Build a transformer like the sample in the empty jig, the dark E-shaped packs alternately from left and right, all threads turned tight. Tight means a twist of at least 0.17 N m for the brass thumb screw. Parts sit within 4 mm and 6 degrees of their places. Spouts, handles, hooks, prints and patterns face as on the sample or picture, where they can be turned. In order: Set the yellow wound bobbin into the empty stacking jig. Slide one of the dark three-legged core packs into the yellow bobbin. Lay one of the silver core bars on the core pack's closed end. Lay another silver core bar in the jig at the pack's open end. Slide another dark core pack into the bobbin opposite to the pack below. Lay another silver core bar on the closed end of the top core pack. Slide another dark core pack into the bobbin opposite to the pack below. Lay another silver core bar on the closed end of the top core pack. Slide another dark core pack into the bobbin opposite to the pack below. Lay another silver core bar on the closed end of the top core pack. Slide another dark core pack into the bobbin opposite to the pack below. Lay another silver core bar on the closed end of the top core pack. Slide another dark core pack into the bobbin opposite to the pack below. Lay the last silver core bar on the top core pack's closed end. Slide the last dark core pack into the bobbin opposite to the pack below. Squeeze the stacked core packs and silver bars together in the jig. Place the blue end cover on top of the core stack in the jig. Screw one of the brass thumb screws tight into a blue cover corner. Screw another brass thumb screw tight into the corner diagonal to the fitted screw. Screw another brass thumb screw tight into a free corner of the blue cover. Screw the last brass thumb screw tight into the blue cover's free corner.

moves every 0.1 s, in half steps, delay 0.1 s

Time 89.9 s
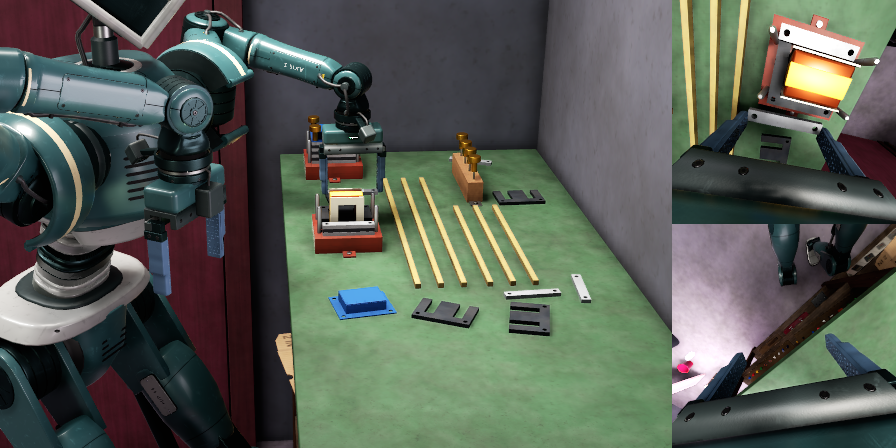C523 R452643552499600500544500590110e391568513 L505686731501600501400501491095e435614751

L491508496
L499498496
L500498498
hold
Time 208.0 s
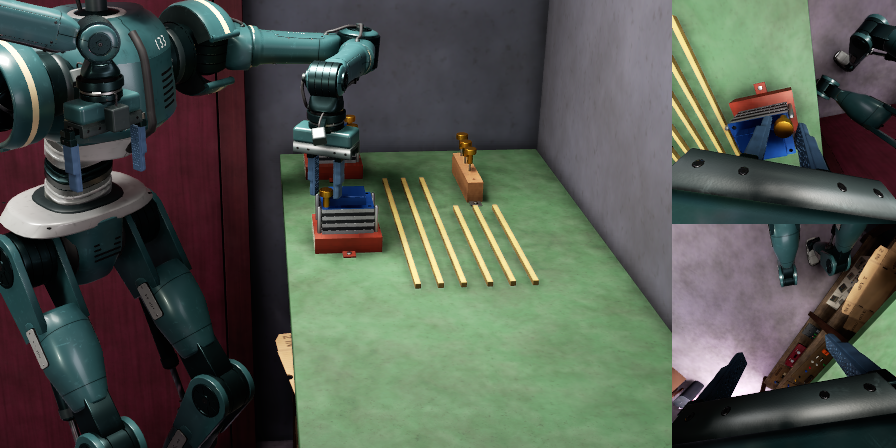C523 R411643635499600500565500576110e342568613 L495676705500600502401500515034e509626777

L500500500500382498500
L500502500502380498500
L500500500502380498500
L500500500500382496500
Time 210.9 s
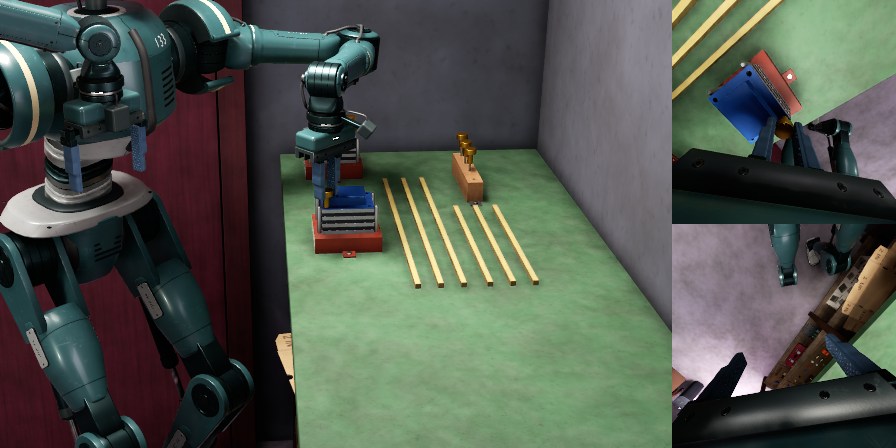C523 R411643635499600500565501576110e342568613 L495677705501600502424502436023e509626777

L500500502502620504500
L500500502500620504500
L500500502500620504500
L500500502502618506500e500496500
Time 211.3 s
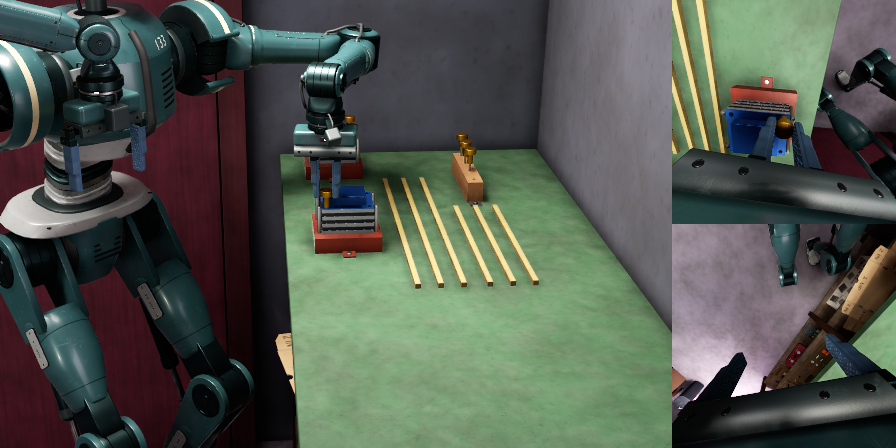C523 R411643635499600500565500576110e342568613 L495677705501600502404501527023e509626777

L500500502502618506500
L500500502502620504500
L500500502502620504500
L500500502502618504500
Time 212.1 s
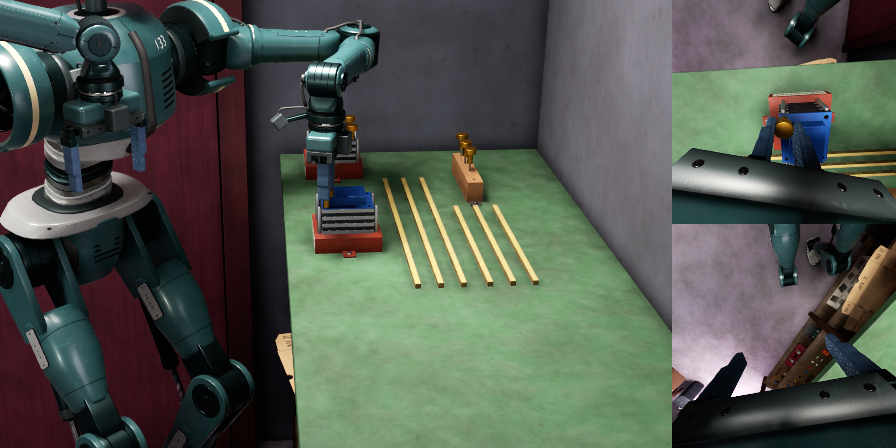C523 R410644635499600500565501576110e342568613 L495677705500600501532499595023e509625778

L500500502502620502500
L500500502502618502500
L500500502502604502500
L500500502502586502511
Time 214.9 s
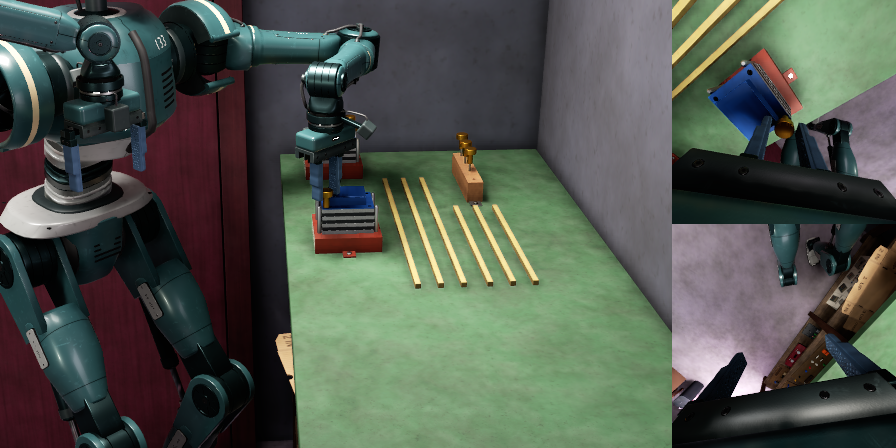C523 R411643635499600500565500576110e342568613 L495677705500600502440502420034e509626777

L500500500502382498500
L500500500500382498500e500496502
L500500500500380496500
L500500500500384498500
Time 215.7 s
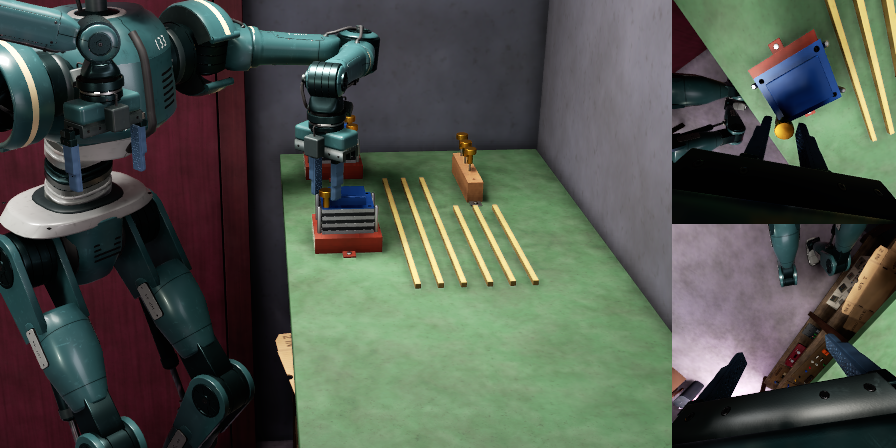C523 R411643635499600500565500576110e342568613 L495677705500600502583501444031e509627777

hold
L498500502502500500500
hold
hold
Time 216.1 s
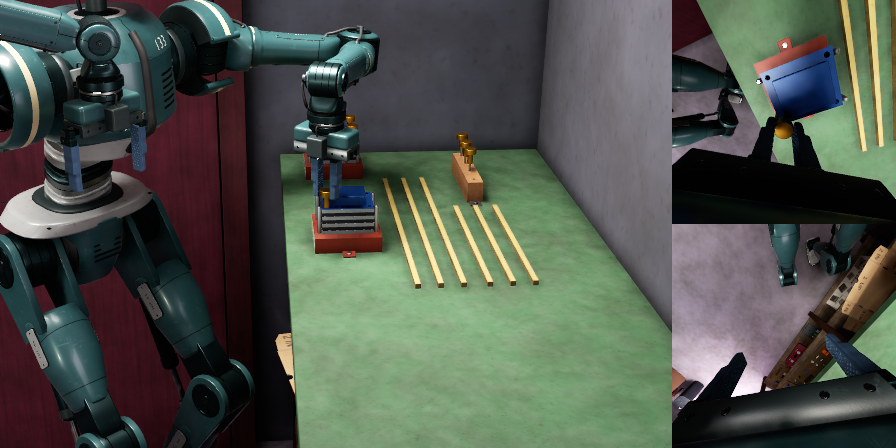C523 R411643635499600500565500576110e342568613 L495677705500600502587501451023e509628777

L498500502500534500500
L498500502500570502500
L498500502500598502500e500492500
L498500502500612504500
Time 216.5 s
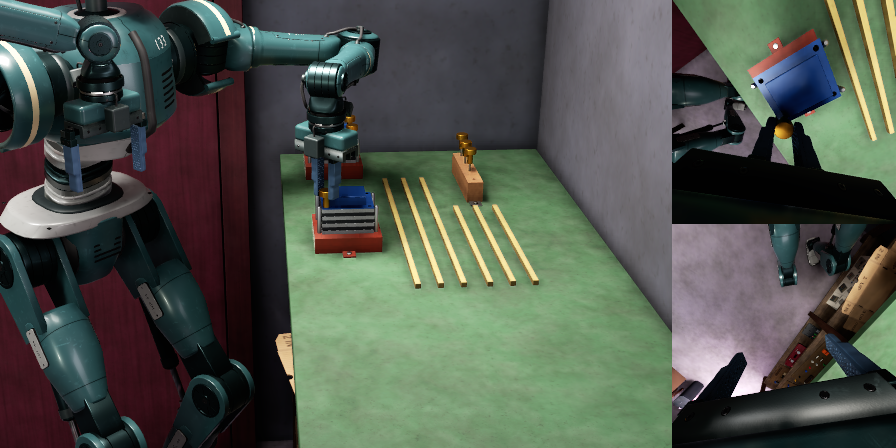C523 R411643635499600500565500576110e342568613 L495677705501600502574501432023e509628777

L498500502502620504500
L498500502502622504500
L498500502502620504500
L498500502502620504500
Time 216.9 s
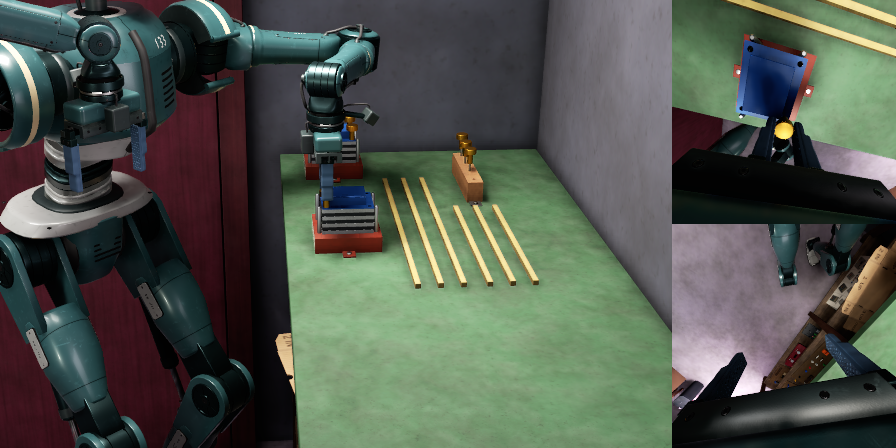C523 R411643635499600500565500576110e342568613 L495677705501600502500501400023e509627777

L498500502502622504500e502494498
L498500502502622504500
L498500502502622504500
L498500502502622504500
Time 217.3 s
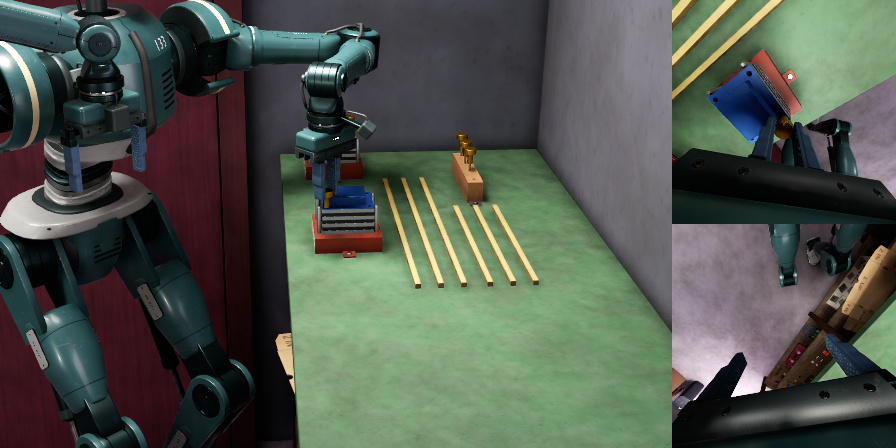C523 R411643635499600500565501576110e342568613 L495677705501600502424502435023e509626777

L498500502500622504500
L498500502500622504500e500492504
L498500502500620506500
L500500502502620506500
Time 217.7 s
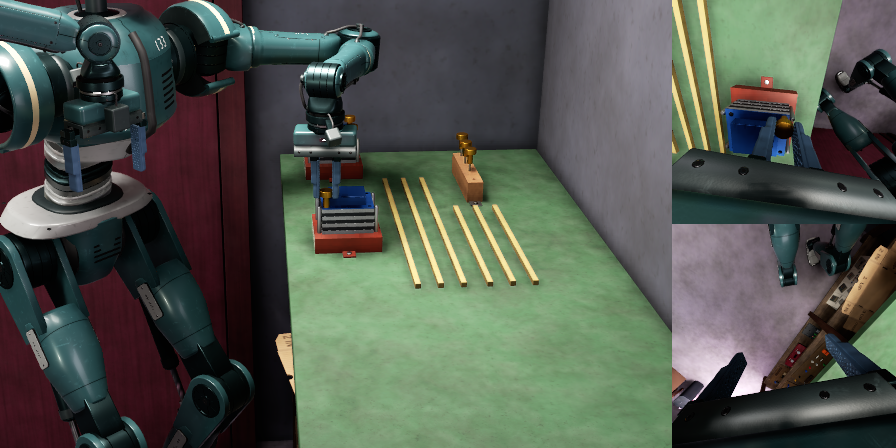C523 R411643635499600500565500576110e342568613 L495677705502600502401501516023e509626777

L500500502502620506500
L500500502502620504500
L500500502502618504500
L500500502502618504500e500496496
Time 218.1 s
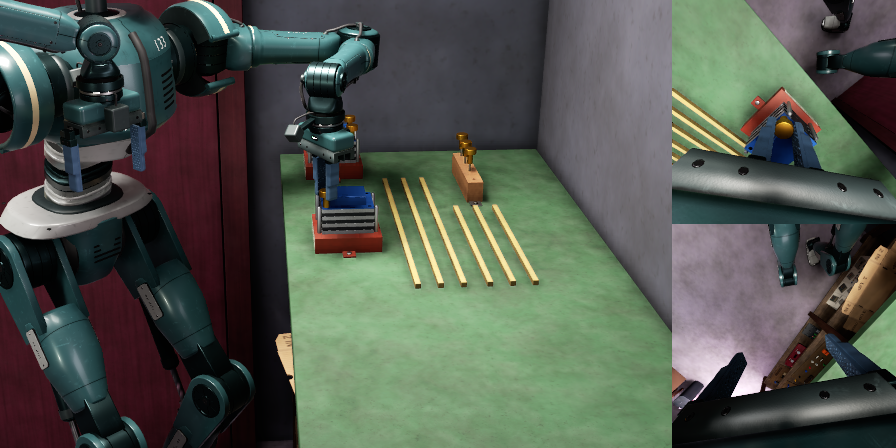C523 R411643635499600500565500576110e342568613 L495677705501600501449499586023e509626777

L500500502502620504500
L500500502502620504500
L500500502502620502500
L500500502502620502500e502492498
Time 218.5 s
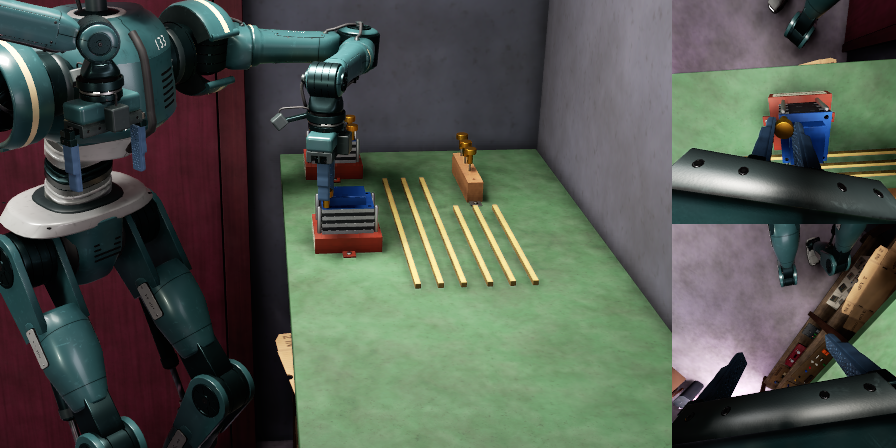C523 R411643635499600500565500576110e342568613 L495677705500600501532499595023e509626778

L500500502502618502500
L500500502502616502500
L500500502502606502500
L500500502502586502511
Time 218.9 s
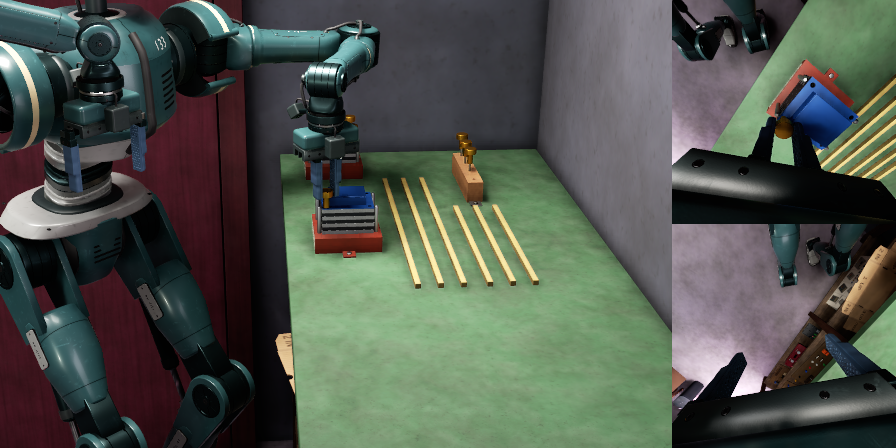C523 R411643635499600500565500576110e342569613 L495677705501600502593499538023e509625777

L500500502502548502500
L500498500500510502500
L500498498500468500500
L500500498500436500500
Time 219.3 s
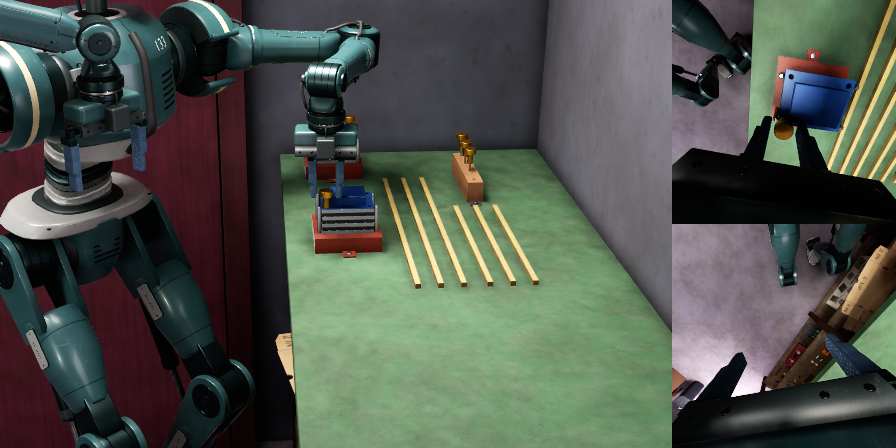C523 R411643635499600500565500576110e342569613 L495677705500600502600500501034e509625777

L500500500500408498500
L500500500500392498500e500494502
L500500500500384498500
L500500500500382498500
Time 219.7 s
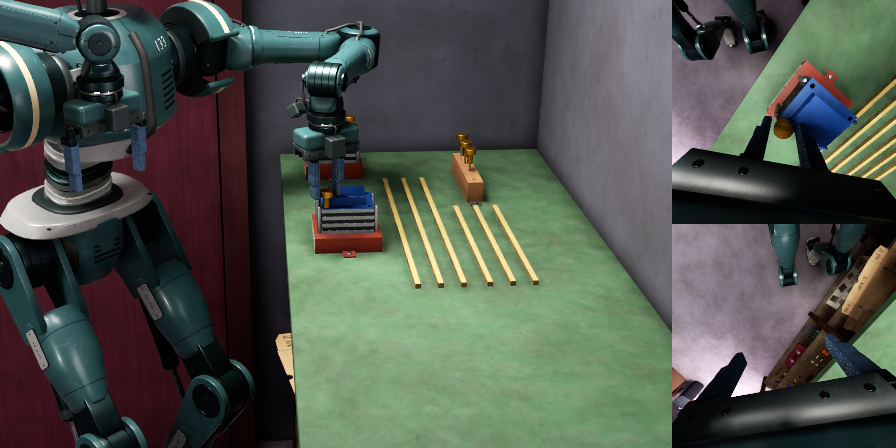C523 R411643635499600500565500576110e342568613 L495677705500600502582499557034e509625777

L500502500500380498500
L500500500500380498500
L500500500502380498500
L500500500502382498500
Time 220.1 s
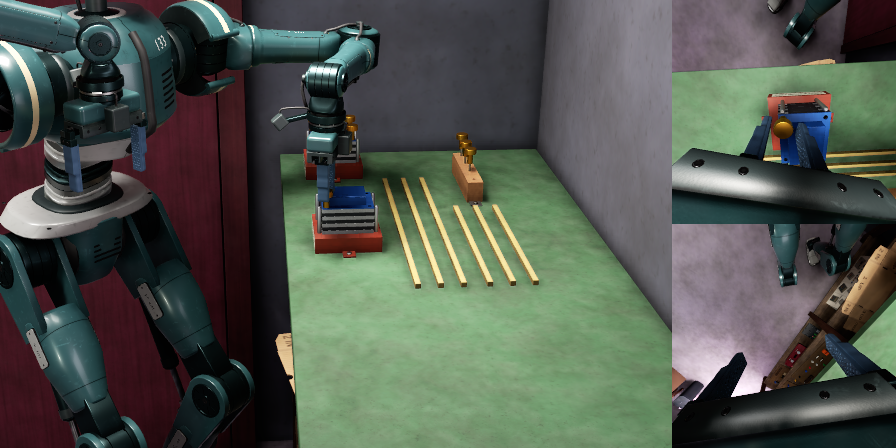C523 R411643635499600500565500576110e342568613 L495677705500600502509498600034e509626777

L500500500500382498500e500494502
L500500500500380496500
L500500500500380496500
L498500500500382498500
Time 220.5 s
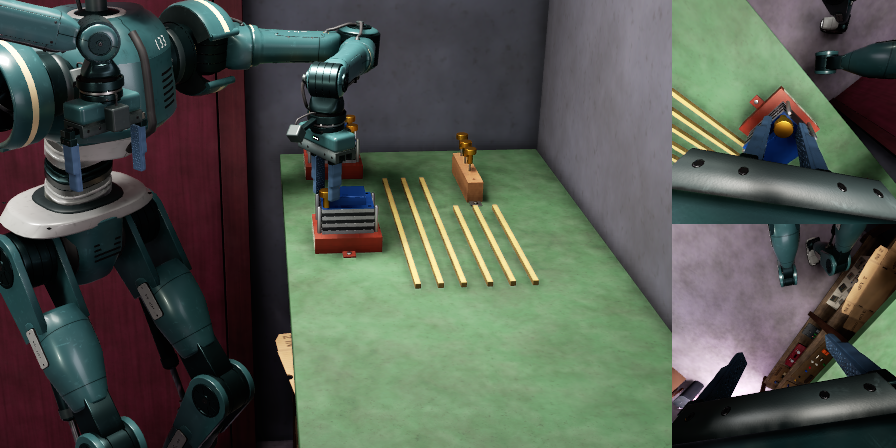C523 R411643635499600500565500576110e342568613 L495677705500600502430498572034e509625777

L500500500500382498500
L500500500500380498500
L500500500500380498500
L500500500500382498500e500494500
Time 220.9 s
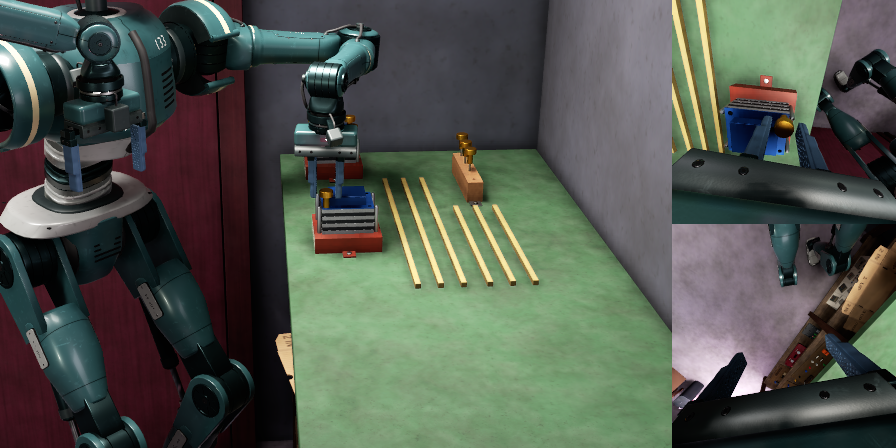C523 R411643635499600500565500576110e342568613 L495677705500600502400500493034e509626777

L500500500502382498500
L500500500502380496500
L500500500500380496500
L500500500500380498500
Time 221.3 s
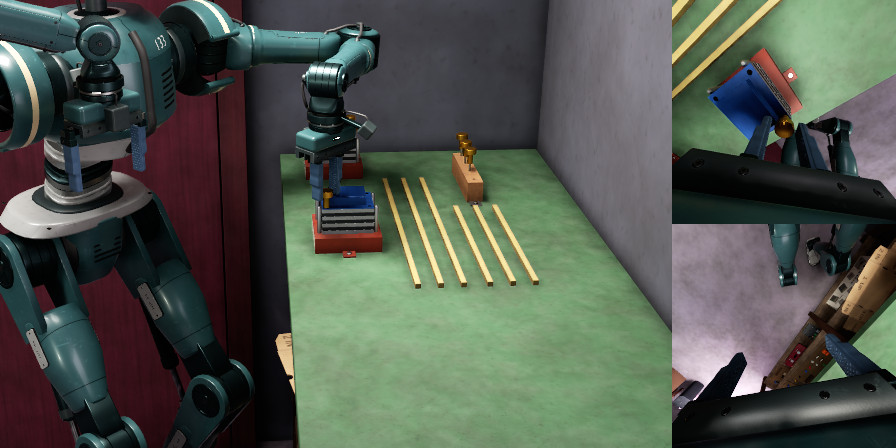C523 R411643635499600500565500576110e342568613 L495677705500600503440502420034e509626777

L500500500500380498500
L500500500500382498500
L500500500500382498500
L500500500502384498500e502496500
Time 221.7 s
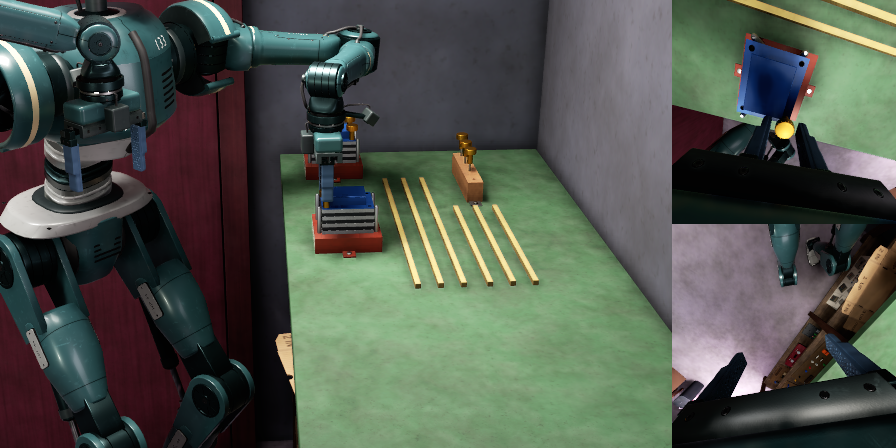C523 R411643635499600500565500576110e342568613 L495677705500600502522502403034e509627777

L500500500502396498500
L500498500500414498477
L500500500500448498500
hold
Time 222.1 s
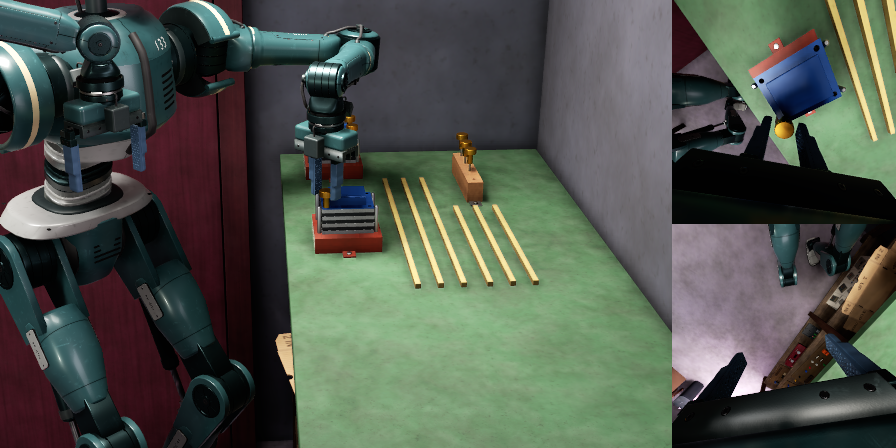C523 R411643635499600500565500576110e341569613 L495677705500600502583501444034e509627777

hold
hold
hold
hold
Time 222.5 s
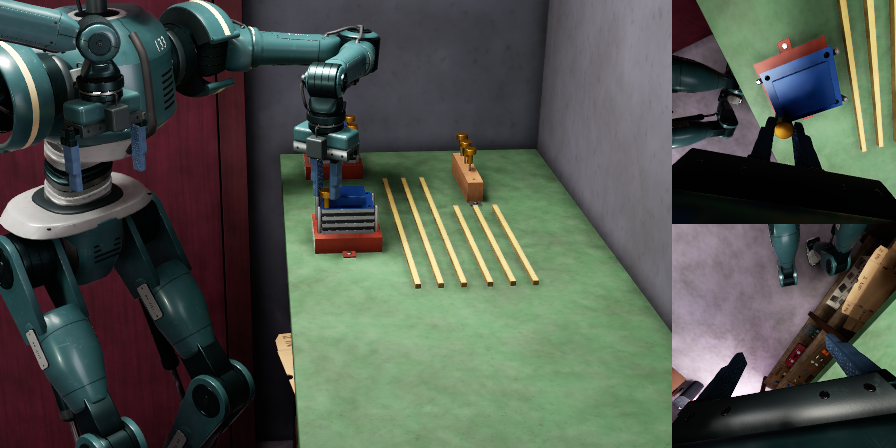C523 R411643635499600500565500576110e341569613 L495677705501600502587501451024e509627777

hold
L498500500500534502500
L498500500500570502500
L498500502500596504500
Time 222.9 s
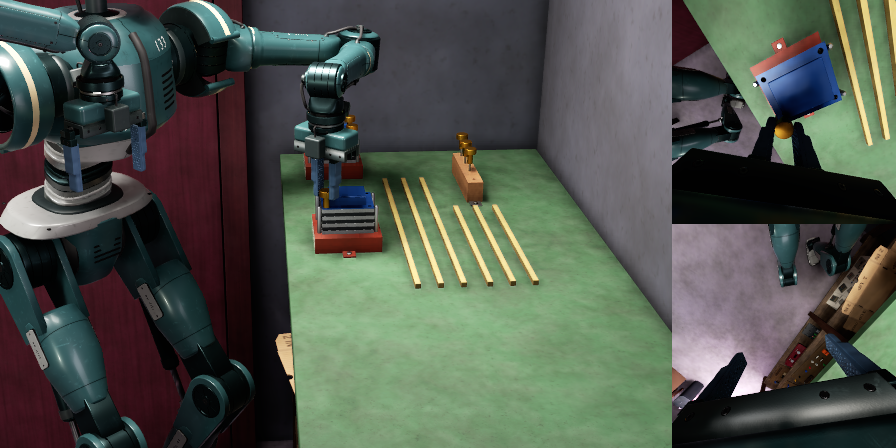C523 R411643635499600500565500576110e342569613 L495677705501600502578501437023e509627777

L498500502500610504500
L498500502502616504500e500496498
L498500502502620504500
L498500502502620504500
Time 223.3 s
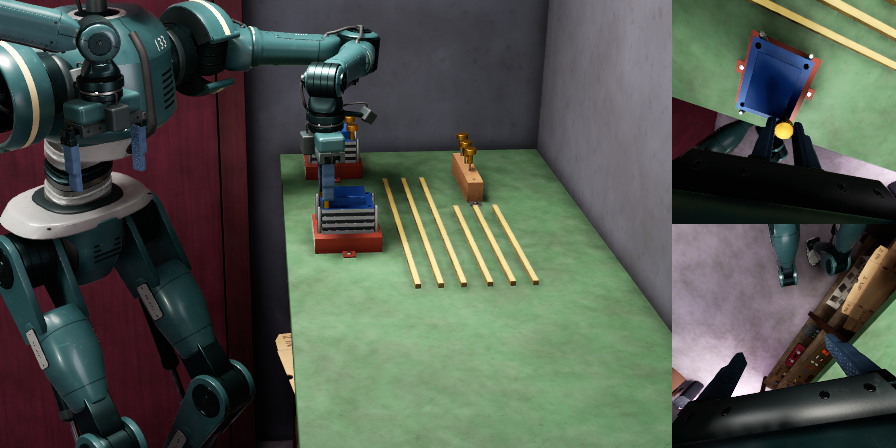C523 R411643635499600500565500576110e342568613 L495677705501600501499501400023e509627777

L498500502502618504500
L498500502502618504500e500496498
Re500502498 L498500502502620504500
L498498502502620504500
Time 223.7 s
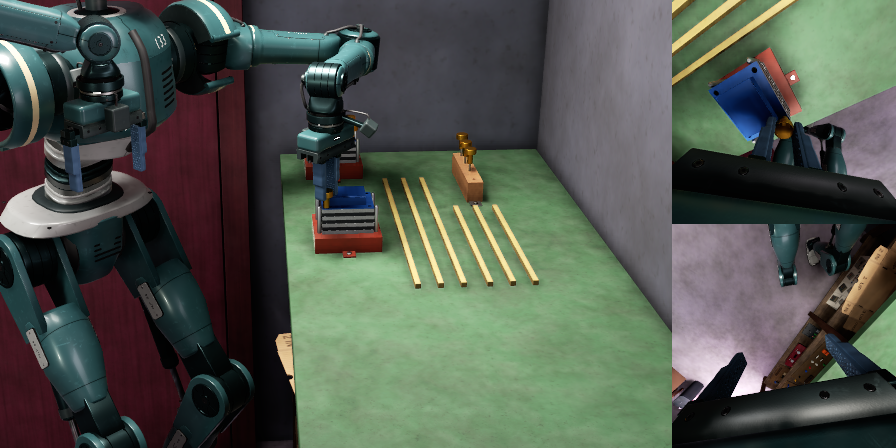C523 R411643635499600500565500576110e342568613 L495677705501600502431502427023e509627777

L498498502502620504500e502492498
L498498502502620504500
L498498502500618504500
L498498502502618504500
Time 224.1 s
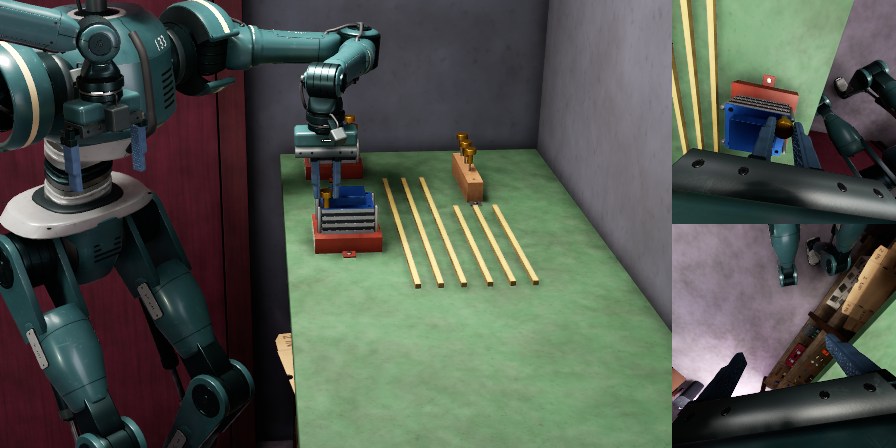C523 R411643635499600500565500576110e342568613 L495677705501600502400501506023e509626777

L500498504502620506500
L500498502502620506500
L500498502502618504500
L500498502502618504500e502492502
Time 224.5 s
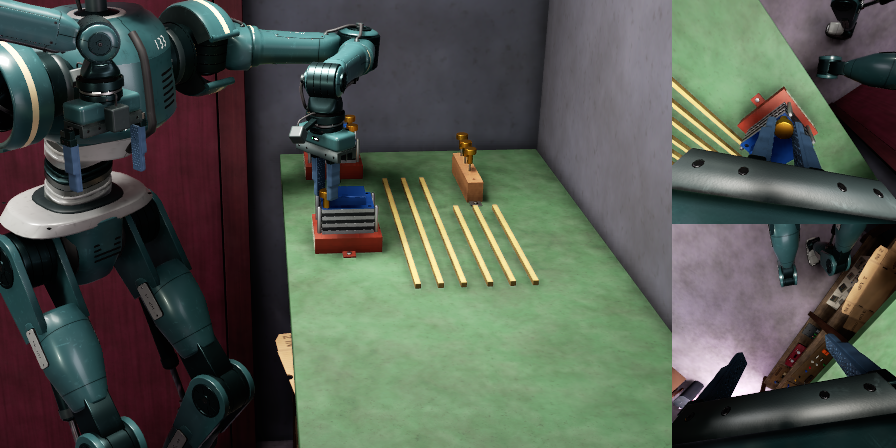C523 R411643635499600500565500576110e342568613 L495677705501600502440499580023e509626777

Re500498500 L500498502502618504500
L500498502502620504500
L500498502502620504500
L500498502502620502500
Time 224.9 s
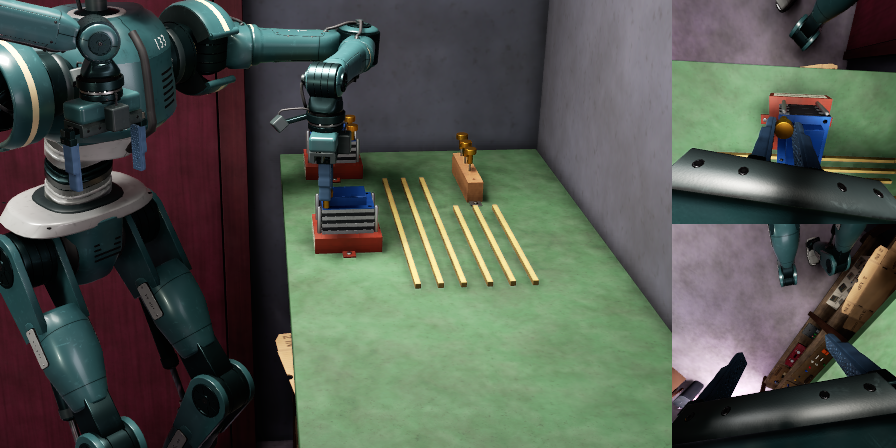C523 R411643635499600500565500576110e342568613 L495677705500600501531499595023e509625778

L500498502502620502500
L500498502502620502500
L500498502502618502500
L500498502502606502500
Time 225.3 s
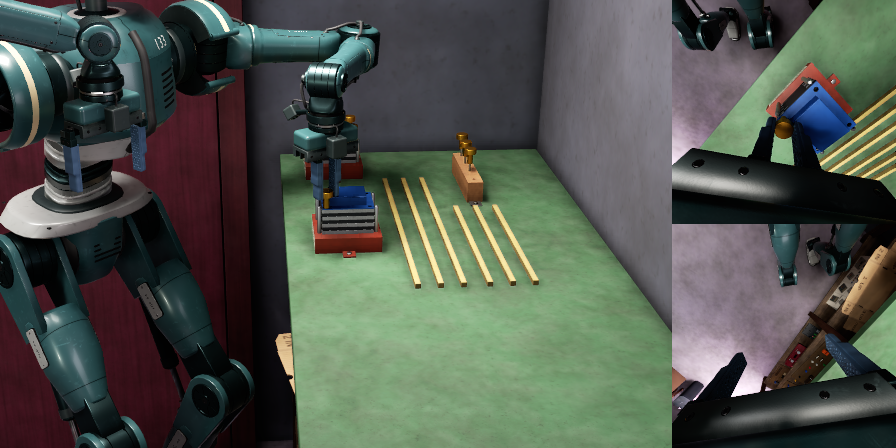C523 R411643635499600500565500576110e342568613 L495677705501600502588499548023e509625777

L500498502502586502511
L500498500502550502500
L500498500500514502500
L500500500500490502500
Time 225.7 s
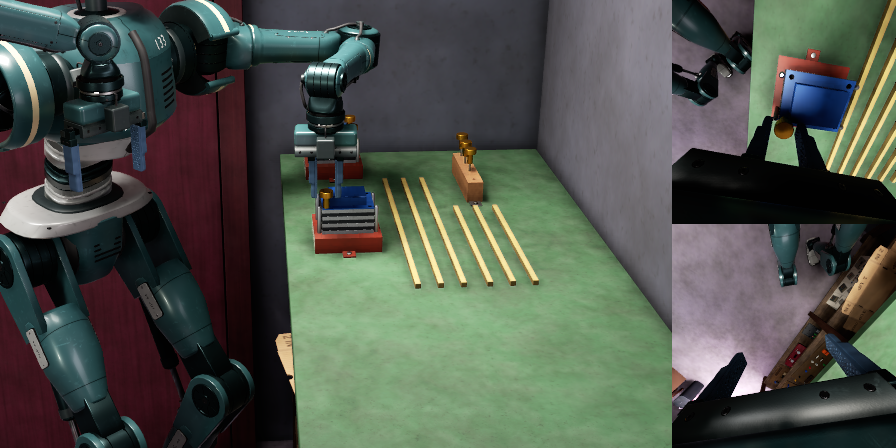C523 R411643635499600500565500576110e342568613 L495677705501600502600499500034e509625777

L500500500500478500500
L500500500500474500500
L498500500500474500500
L500500500500476500500
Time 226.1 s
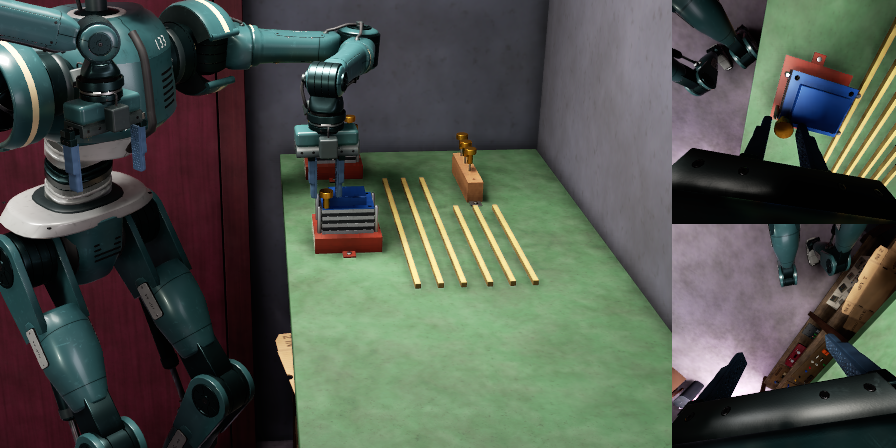C523 R411643635499600500565500576110e342568613 L495677705500600502599500515034e509625777

L500500500500470500500
L500500500500436498500e500496498
L500500500502402498500
L500500500500386498500
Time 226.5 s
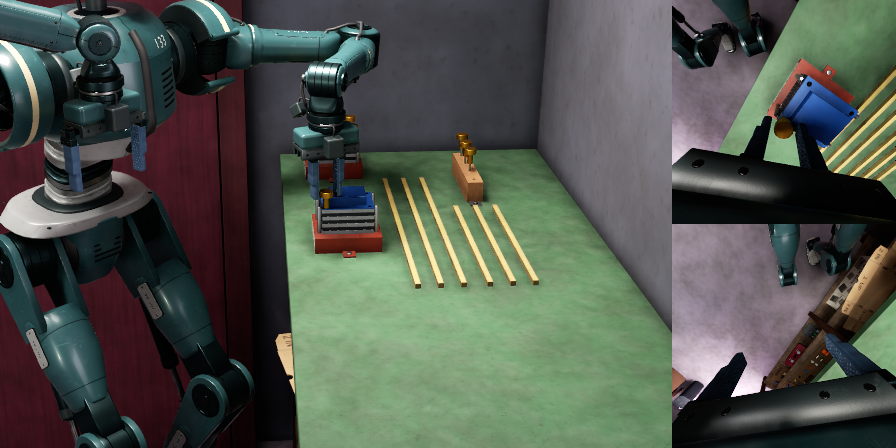C523 R411643635499600500565500576110e342568613 L495677705500600503582498558034e509625777

L500500500500382498500
L500500500500380498500e500496498
L500500500500380498500
L500500500500380498500
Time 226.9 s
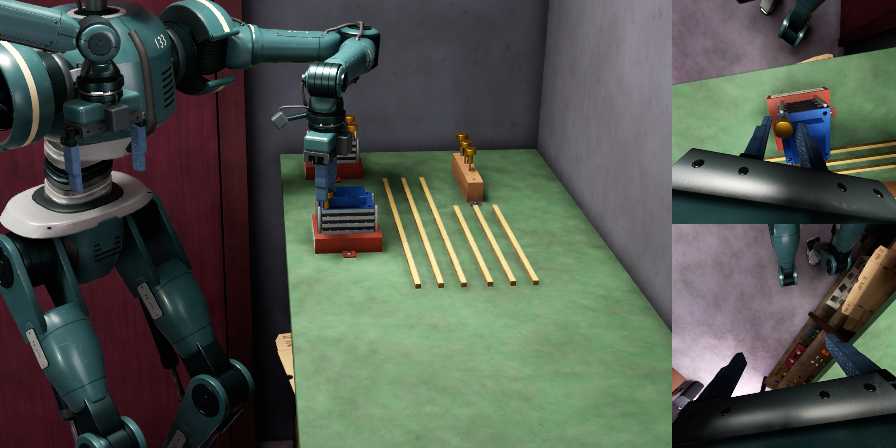C523 R411643635499600500565501576110e342568613 L495677705500600502520498598034e509625777

L500500500500380498500
L500500500500382498500
L500500500502382498500
L500500500502380498500e502496502
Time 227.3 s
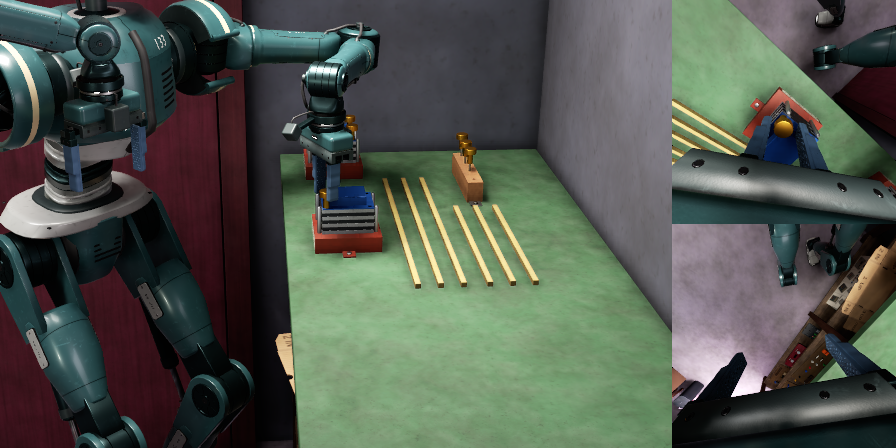C523 R411643635499600500565500576110e342568613 L495677705500600502439498579034e509626777

L500500500500380496500
L500500500500380496500
L500500500500380498500
L500500500500380498500
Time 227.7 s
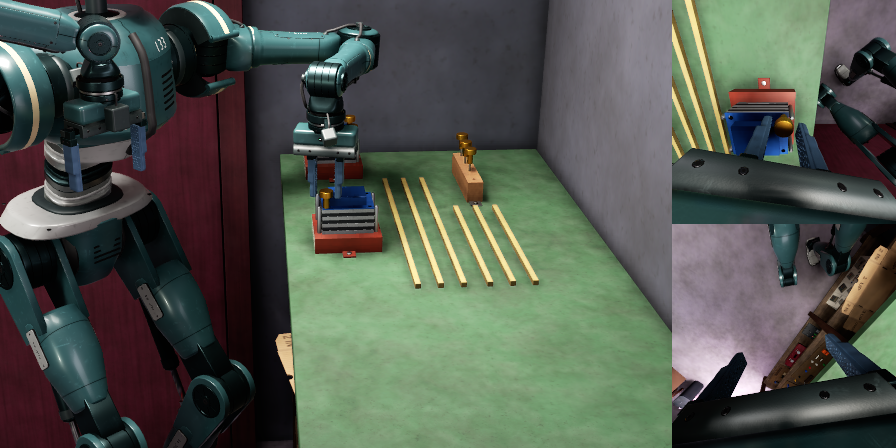C523 R411643635499600500565500576110e341569613 L495677705500600502400500504034e509626777

L500500500500382498500
L500500500500382498500
L500500500502380498500e500498498
L500500500502382498500
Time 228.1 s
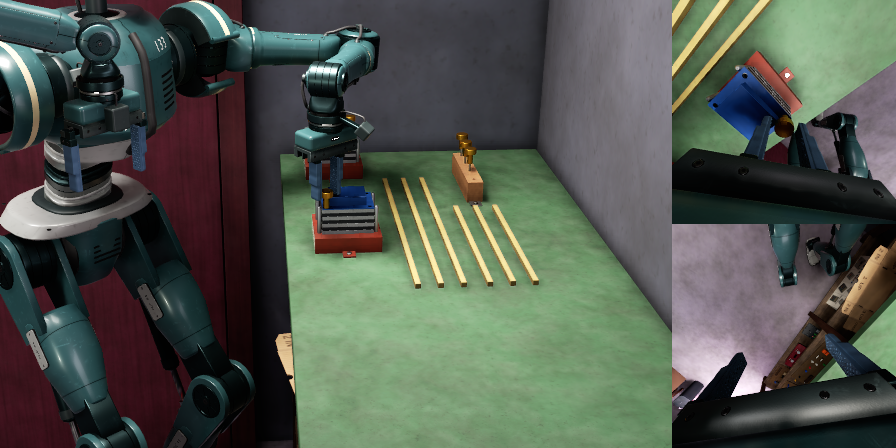C523 R411643635499600500565500576110e341569613 L495677705500600502432501427034e509627777

L500500500502382496500
L500502500500380496500
L500500500500380498500e500498500
L500500500500382498500
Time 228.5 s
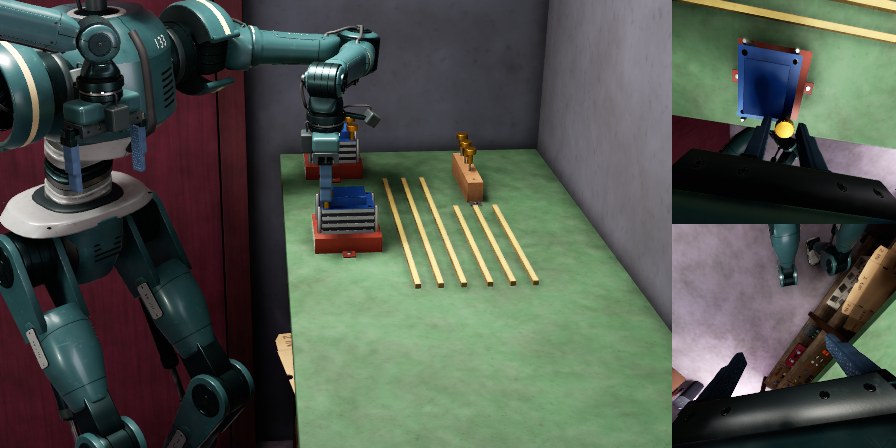C523 R411643635499600500565501576110e342568613 L495677705500600502512502401034e509627777

L500498500500382498500
L500500500500394498500
L500500500502414498477
L500500500502450500500
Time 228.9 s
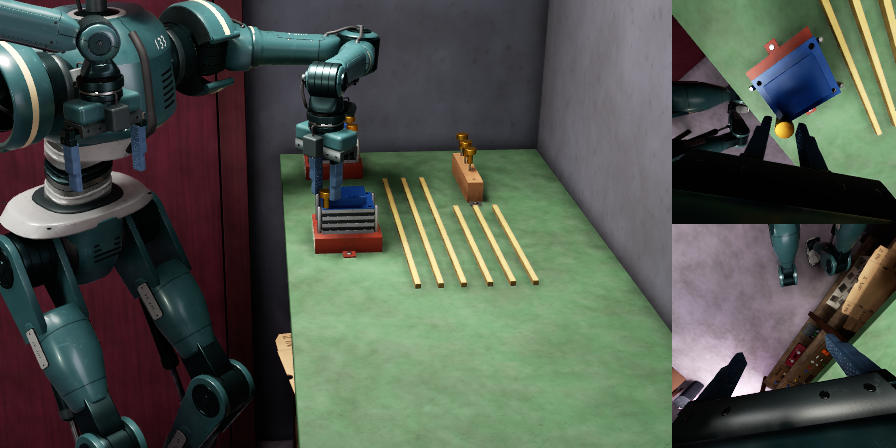C523 R411643635499600500565500576110e342568613 L495677705500600502579501439034e509627777

L500500500500480500500
hold
hold
hold
L498500502500534500500
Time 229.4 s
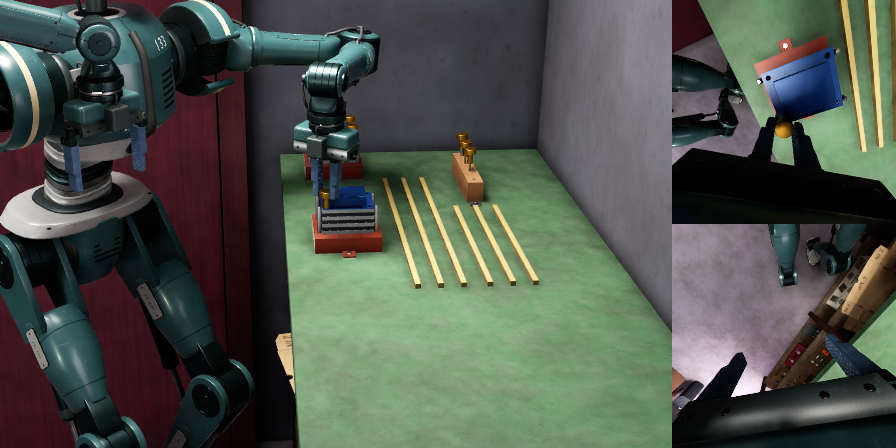C523 R411643635499600500565500576110e342568613 L495677705500600502588501452023e509628777

L498500502500570502500
L498500502500600502500e500494500
L498500502500610504500
L498500502500590504500
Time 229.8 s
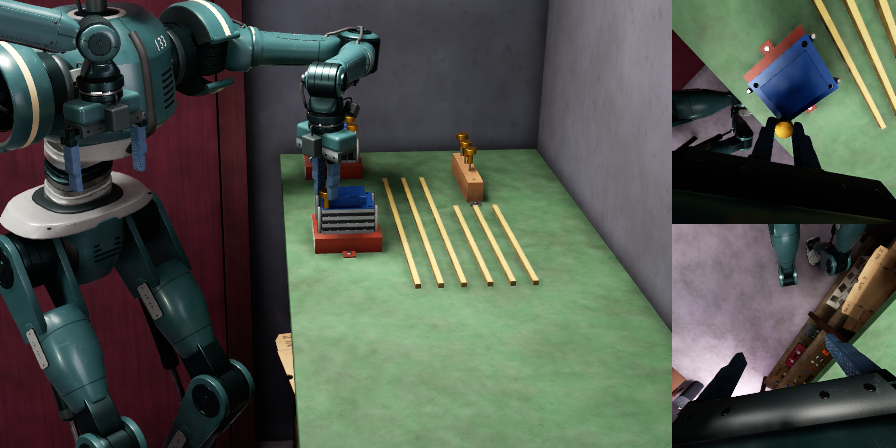C523 R411643635499600500565500576110e342568613 L495677705501600502561501421023e509627777

L500500500500496500500
hold
hold
hold
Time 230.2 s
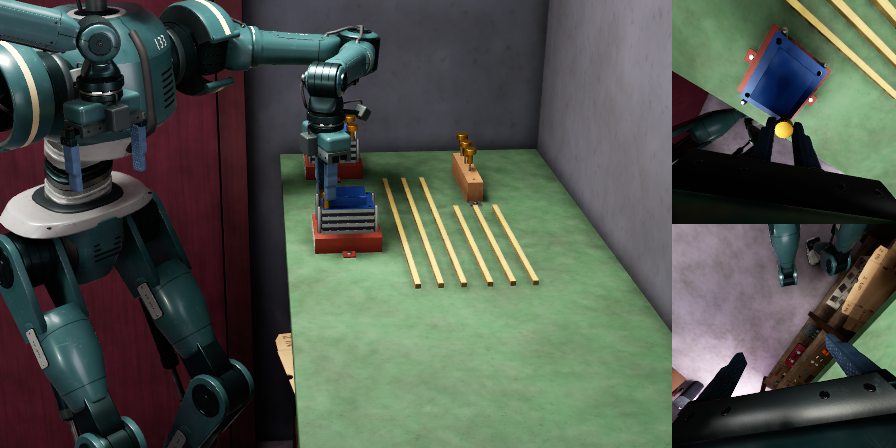C523 R411643635499600500565500576110e342568613 L495677705501600502545502411023e509627777

hold
L500500500500514500500
L500500500500532500500
L500500500500548500500
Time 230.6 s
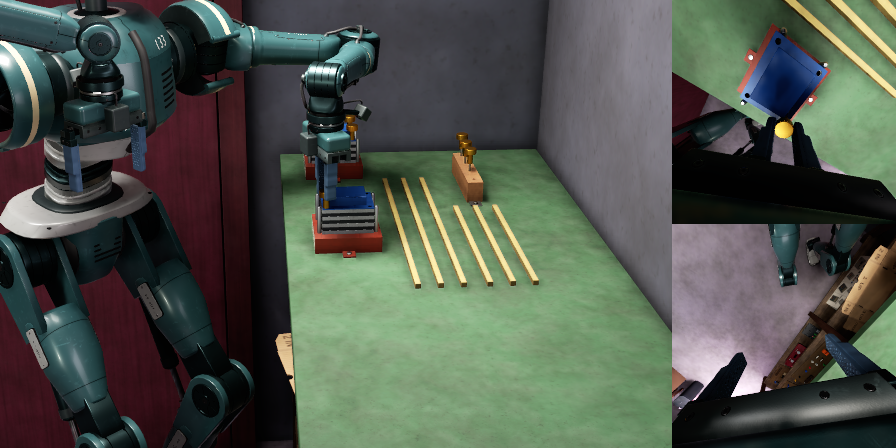C523 R411643635499600500565500576110e342568613 L495677705501600502540502409023e509627777

L500500500500556500500
L500500500500560502500
L500500500500558502500
L500500500502550502500
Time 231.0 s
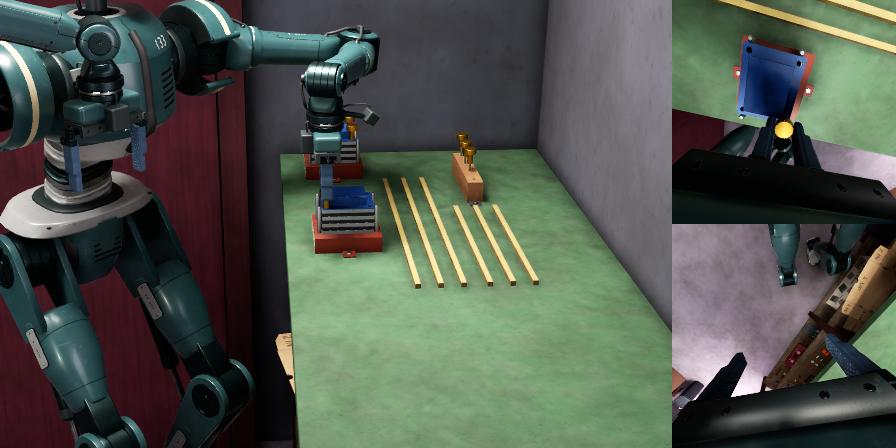C523 R411643635499600500565500576110e342568613 L495677705501600502503502400023e509627777

L500500500502538500500
L500500500500522500500
L500500500500510500500
hold
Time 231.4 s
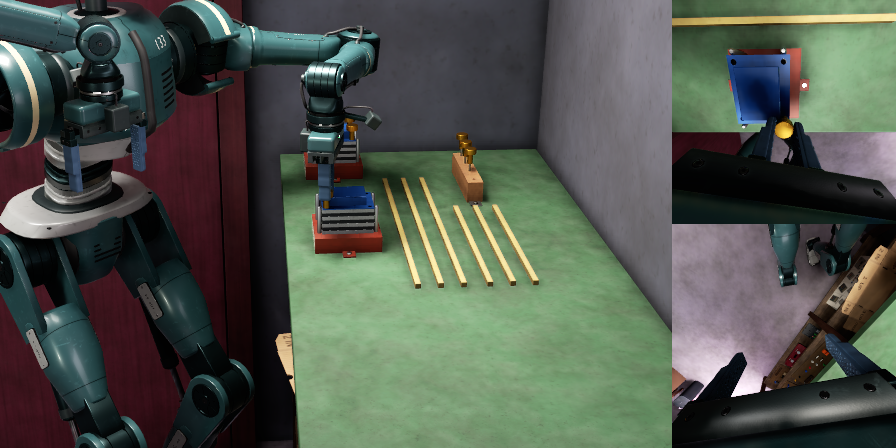C523 R411643635499600500565500576110e342568613 L495677705501600502483502401023e509628777

hold
L500500500500502500514
hold
hold
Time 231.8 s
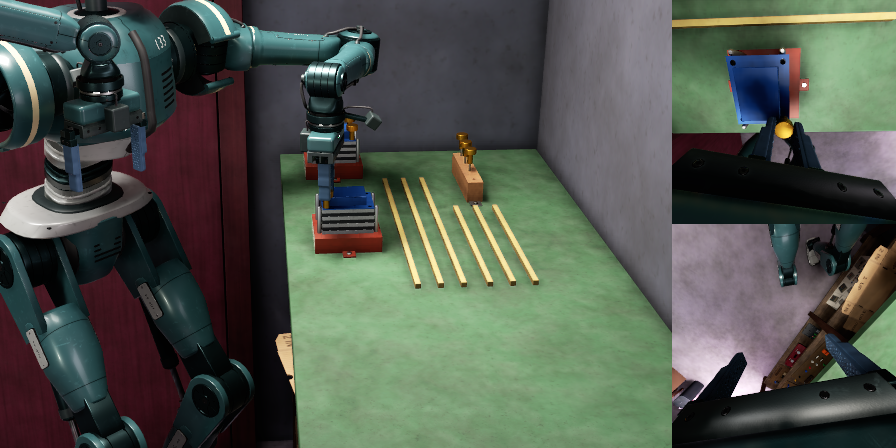C523 R411643635499600500565500576110e342568613 L495677705501600502482502402028e509628777

hold
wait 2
L500490500
L500472500e502482498
L506458508500496500500
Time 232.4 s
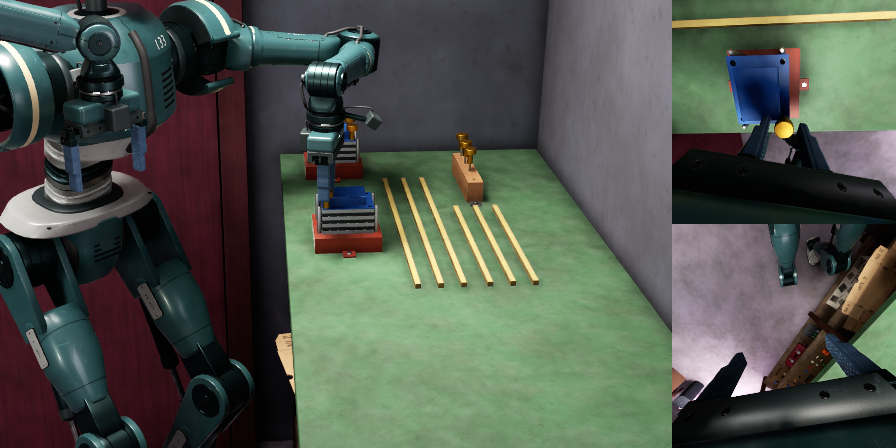C523 R411643635499600500565500576110e342568613 L495676705501600502482502402037e509627777

L518454520500486500500
L534464536500472500500
L551482549500458500500
L563496561500448500500
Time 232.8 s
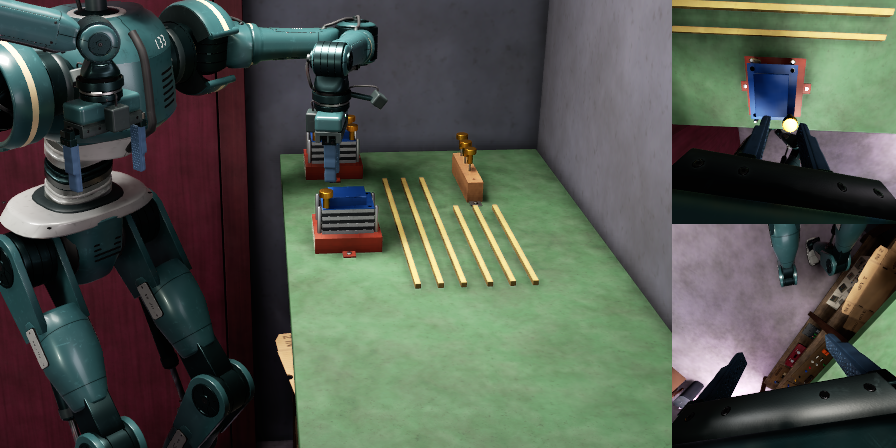C523 R411643635499600500565500576110e342568613 L499667709501600502492502400037e508623781

L569500569500444500500
L573500573500442500500
L573500573500440500500
L575500573500440500500
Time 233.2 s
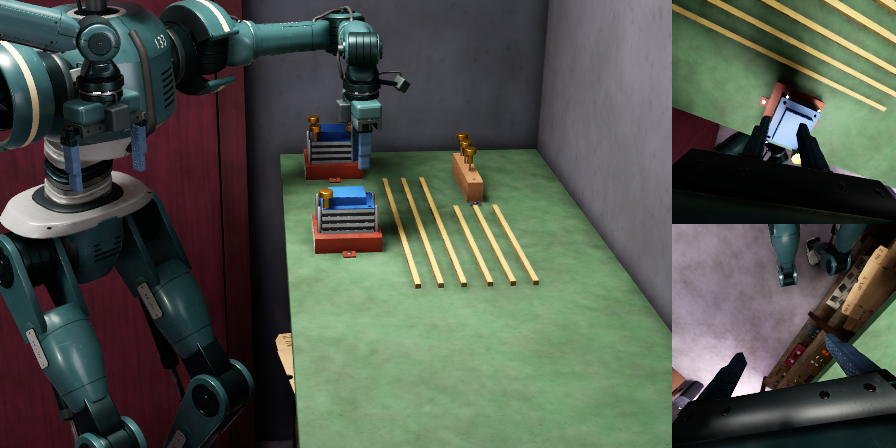C523 R411643635499600500565500576110e342568613 L513667723500600502531502405037e502622795

L573500573500440498500
L573500573500440498500
L575500573500440498500
L575498573500440500500
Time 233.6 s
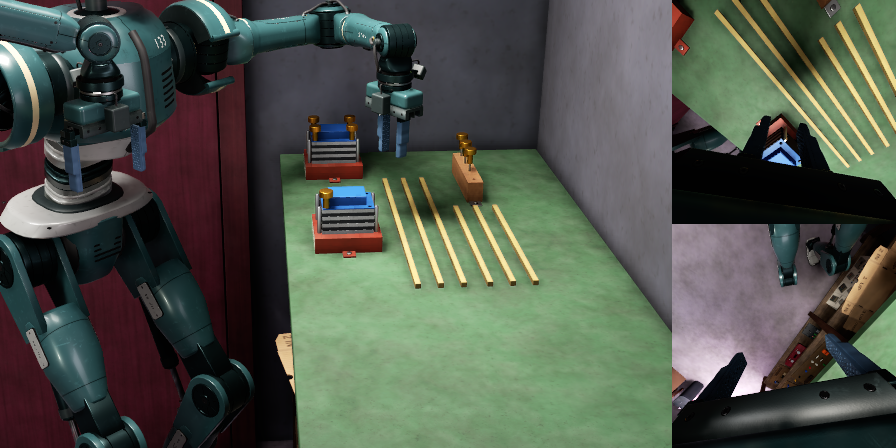C523 R411643635499600500565500576110e342568613 L528667739499600501569501428037e495620805

L575500573500440500500
L573500573500440498500
L575500573500440498500
L575498573500440498500
